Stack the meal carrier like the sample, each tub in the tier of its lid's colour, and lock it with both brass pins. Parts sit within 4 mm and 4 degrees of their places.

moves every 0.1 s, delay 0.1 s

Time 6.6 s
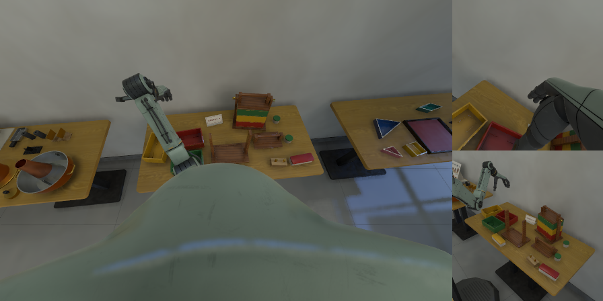C563 R419645386500600500493500600115t519487648i527625649m505626650r484626645e463641299 E496563

hold
Rm500498500
Ri497500500m500477498r500488501
Ri495500500m501448482r500451492
Ri493500499m502435455r502430465
Rm502452449r503439437
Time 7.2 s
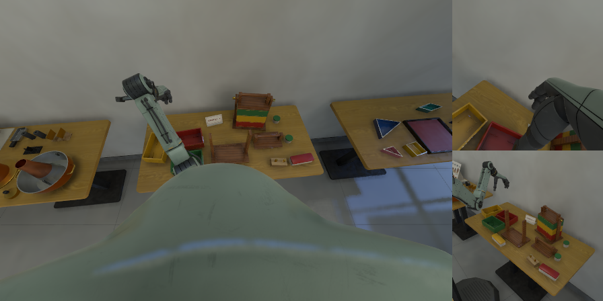C563 R419645386500600500493500600106t519487648i525625649m505600646r484608646e463641299 E496563

Rm502479463r504471444
Rm501495485
Rm501498492r500500491
Rm500500494
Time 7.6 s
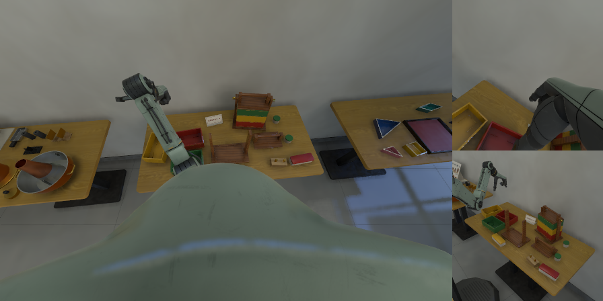C563 R419645386500600500493500600081t520487647i520621650m508553595r487548582e463641299 E496563

Rm500500496 B500500498
B500500492
B500500484
B500500476
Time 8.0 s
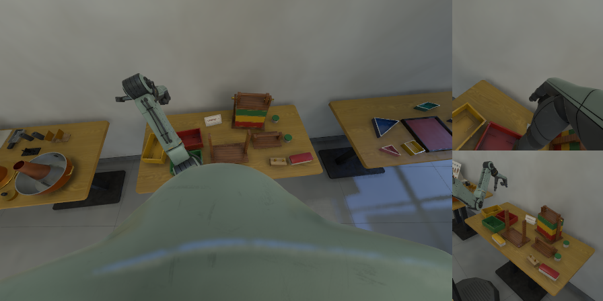C563 R419645386500600500493500600081t520487647i520621650m508553590r487548580e463641299 E496563

R502500501 B500500469
B500500462
B500500456
B500500450
